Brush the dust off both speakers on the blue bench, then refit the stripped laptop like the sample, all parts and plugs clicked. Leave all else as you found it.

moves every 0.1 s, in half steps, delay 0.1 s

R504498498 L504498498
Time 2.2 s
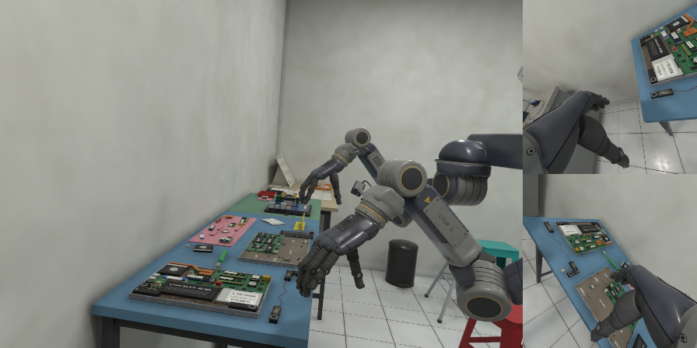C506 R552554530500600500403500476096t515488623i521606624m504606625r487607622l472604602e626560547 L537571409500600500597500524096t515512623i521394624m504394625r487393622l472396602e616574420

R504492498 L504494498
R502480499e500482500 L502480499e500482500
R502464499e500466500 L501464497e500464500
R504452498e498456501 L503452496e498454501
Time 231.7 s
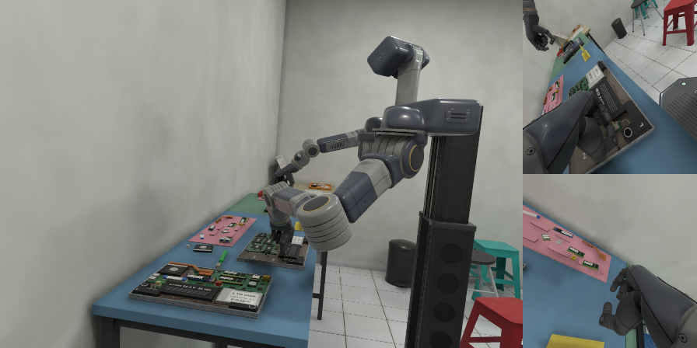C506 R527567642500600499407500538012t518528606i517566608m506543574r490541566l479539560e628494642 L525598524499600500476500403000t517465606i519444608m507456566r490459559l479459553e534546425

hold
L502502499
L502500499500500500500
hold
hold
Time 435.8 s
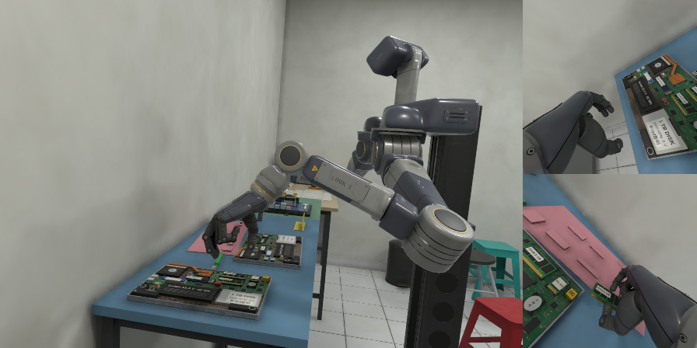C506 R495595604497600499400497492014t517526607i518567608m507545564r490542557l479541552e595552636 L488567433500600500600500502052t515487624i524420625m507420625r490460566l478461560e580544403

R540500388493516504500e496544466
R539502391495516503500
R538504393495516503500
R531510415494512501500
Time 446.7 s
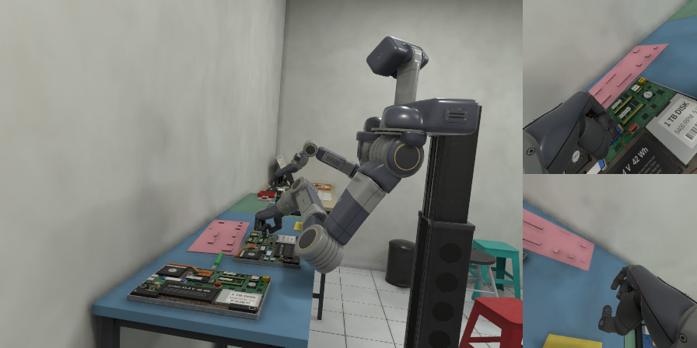C506 R527567644500600500407500537019t517523607i517571608m507544574r490540566l479540559e624546637 L509593556493598516590514458000t521456580i517452625m506457574r490459566l478461560e539570461

L496510540
L501522511
L503524496
L502524495
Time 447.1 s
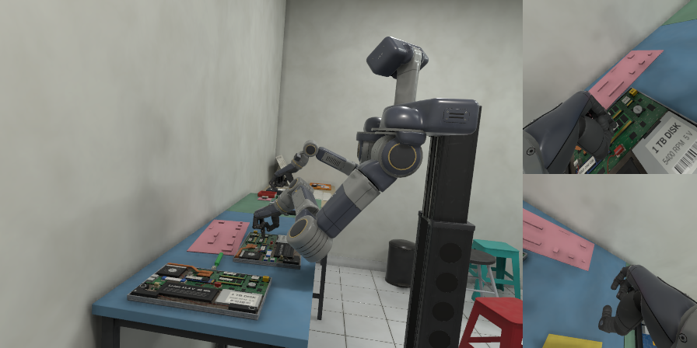C506 R527567644500600500407500537019t517523607i517571608m507544574r490540566l479540559e624546637 L508595566492598517590514458000t521456580i517453624m506457574r490459566l478461560e536568469

L501522497
L503526496
L504532498
L505538497
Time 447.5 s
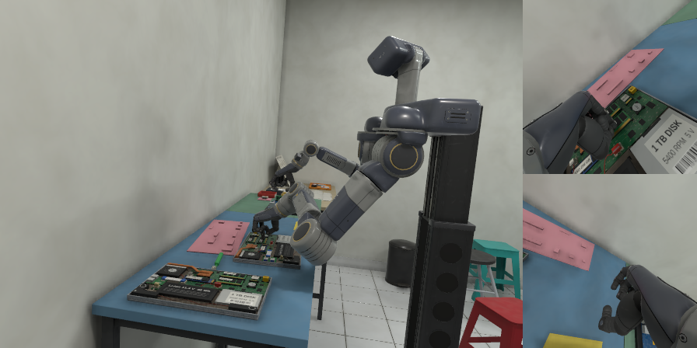C506 R528567643500600500407500537019t517523607i517571608m507544574r490540566l479540559e624546637 L508597566491598518590516458000t521456580i518455624m506457574r490459566l478461560e537570468

L505538497
R497500499 L505534497
L505518497
L505500497e490492503
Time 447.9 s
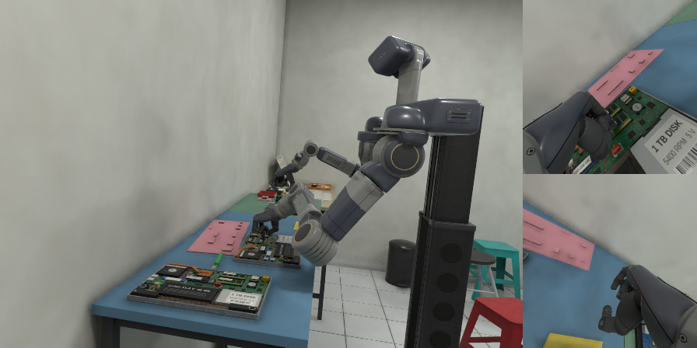C506 R528567643500600500407500537019t517523607i517571608m507544574r490540566l479540559e624546637 L507598566490598519589517459000t521457580i518456623m506457574r490459566l478461560e538570468

L504480496i499496501e485486505
L505464502i499495502
L509466527i500498501
L515480555
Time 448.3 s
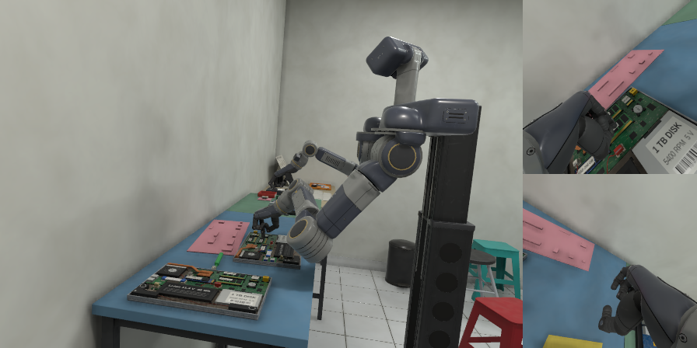C506 R527567644500600500407500537019t517523607i517571608m507544574r490540566l479540559e624546637 L508594566492598517590514458000t521456580i517453624m506457574r490459566l478461560e535568470

L517490565
L514494558
L507500532e491484531
L504506507
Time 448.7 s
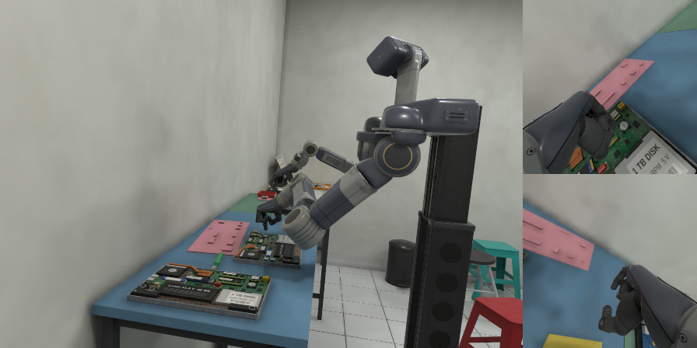C506 R527567644500600500407500537019t517523607i517571608m507544574r490540566l479540559e624546637 L511591580492598517590514458000t521456580i517452625m506457574r490459566l478461560e532563483

L501506497i500501500
hold
hold
L502500499
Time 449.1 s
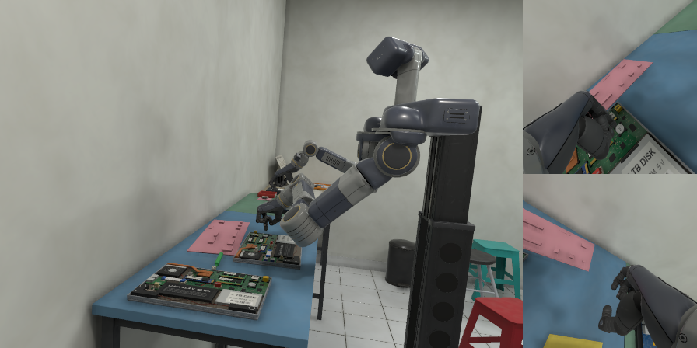C506 R527567643500600500407500537019t517523607i517571608m507544574r490540566l479540559e624546637 L511592581492598517590514458000t521456580i518453624m506457574r490459566l478461560e531563484

hold
L503500496
L503502496
L502514499
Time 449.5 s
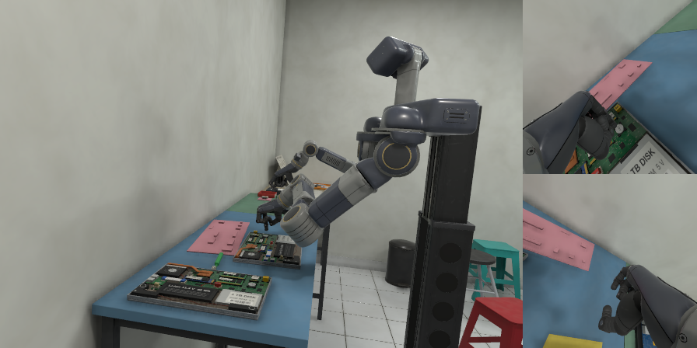C506 R527567643500600500407500537019t517523607i517571608m507544574r490540566l479540559e624546637 L511593581492598517590514458000t521456580i518454624m506457574r490459566l478461560e532563483

L502526499
L502526499
L501524497
L501522497500502500500
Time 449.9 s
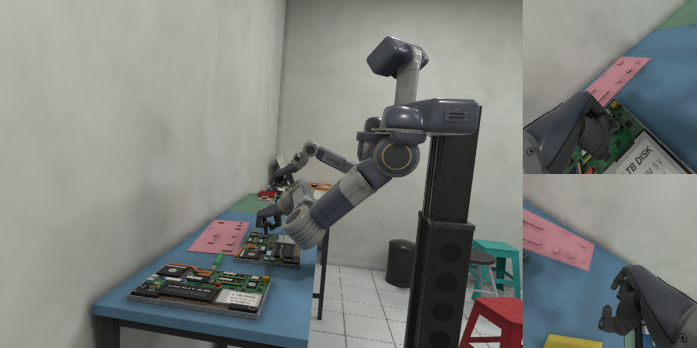C506 R527567643500600500407500537019t517523607i517571608m507544574r490540566l479540559e624546637 L511597581492598517590514458000t521456580i518454624m506457574r490459566l478461560e533564483

L503528496499502498500
L505534497
L505540497
hold
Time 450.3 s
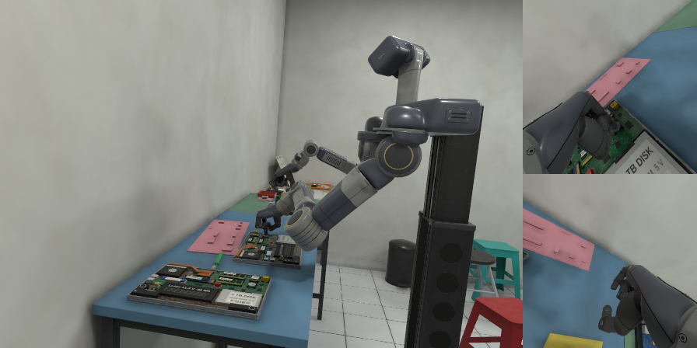C506 R528567643500600500407500537019t517523607i517571608m507544574r490540566l479540559e624546637 L510598581491598519589517458000t521457580i518456623m506457574r490459566l478461560e534565482

L507538496i499497501
L507522496i499496501
L507502496
L504482496i499495502e489488505
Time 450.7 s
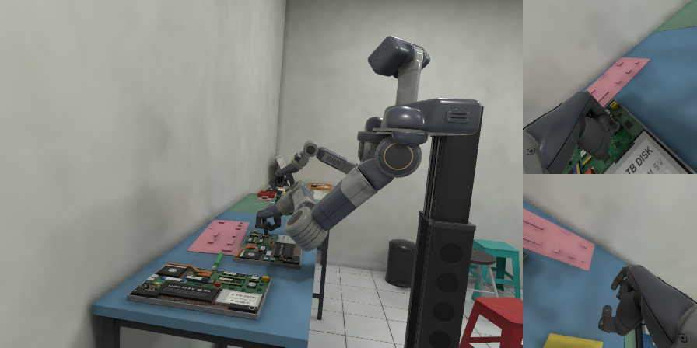C506 R527567643500600500407500537019t517523607i517571608m507544574r490540566l479540559e624546637 L511598581492598518589515458000t521457580i518455623m506457574r490459566l478461560e534565483

L511464495i499494502
L543466483i499497501
L579486471
L588498467i500501500e522522491
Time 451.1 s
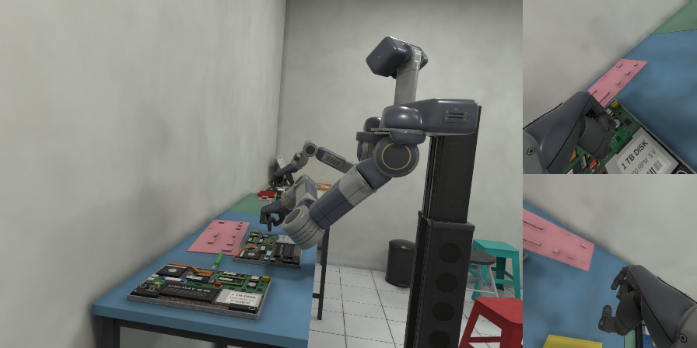C506 R527567643500600500407500537019t517523607i517571608m507544574r490540566l479540559e624546637 L520592578493598517589514457000t521456580i517452625m506457574r490459566l478461560e534566482

L579502471e520518495
L547516483e515514495
L517528494
L501530497
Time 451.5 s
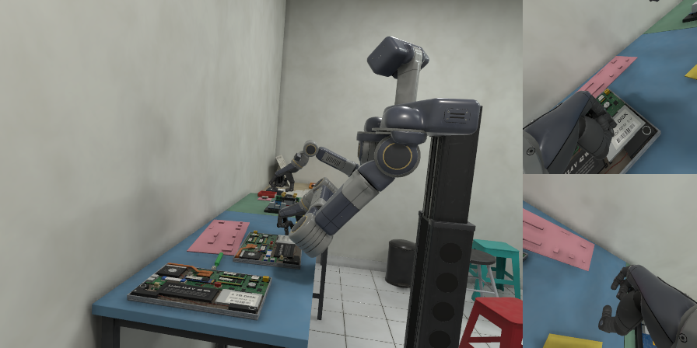C506 R527567643500600500407500537019t517523607i517571608m507544574r490540566l479540559e624546637 L531595575493598517589514458000t521456580i517452624m506457574r490459566l478461560e537569481

L498524496
L501522497
L503528496i500499500
L504536496
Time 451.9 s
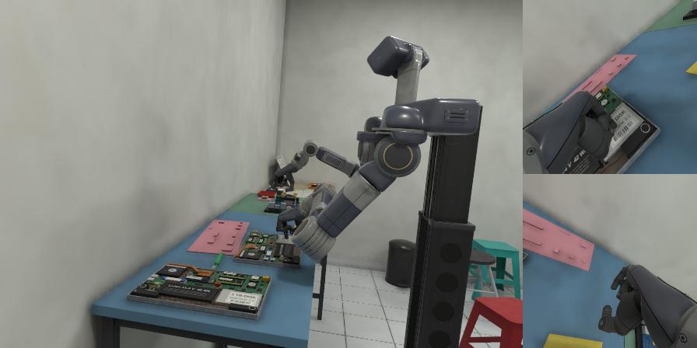C506 R528567643500600500407500537019t517523607i517571608m507544574r490540566l479540559e624546637 L530598575492598519589516458000t521456580i518454624m506457574r490459566l478461560e539570480

L505540497i500499501
L507542496
L509538495
L509522495
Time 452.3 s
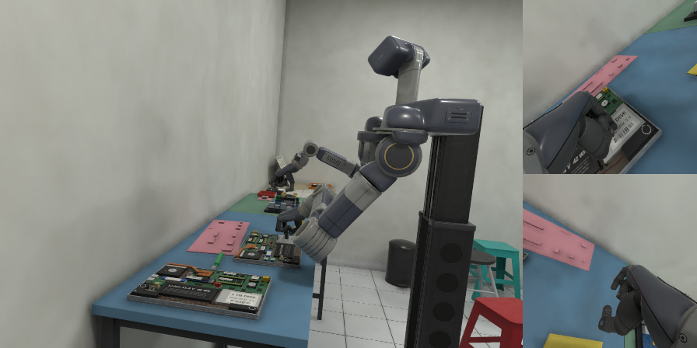C506 R528567643500600500407500537019t517523607i517571608m507544574r490540566l479540559e624546637 L529598575491598519589517458000t521457580i518457623m506457574r490459566l478461560e539571479

L507502496i499496501
L505480497i499495502e488490511
L508462498i499495502e485484514
L528466502i499497501e496488522
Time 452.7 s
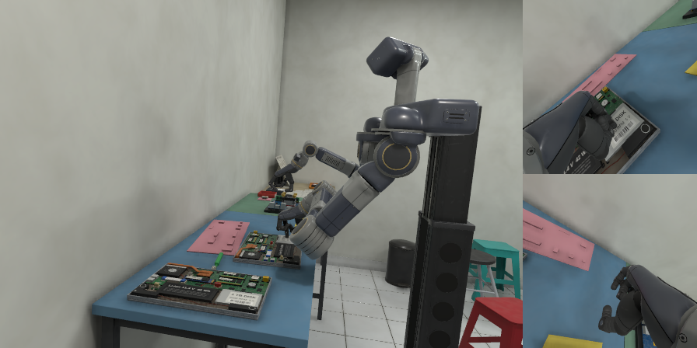C506 R527567644500600499407500537019t517523607i517571608m507544574r490540566l479540559e624546637 L530595575493598517589514458000t521456580i517453624m506457574r490459566l478461560e538570481

L551486508e506496530
L556498510i500502500e510500533
L550502511
L528512506
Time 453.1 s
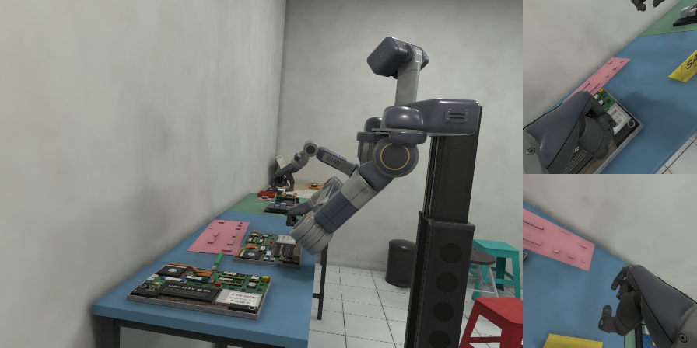C506 R527567644500600500407500537019t517523607i517571608m507544574r490540566l479540559e624546637 L541593578493598517589514458000t521456580i517453624m506457574r490459566l478461560e539569488

L509522500
L503524496
L501524497
L501524497
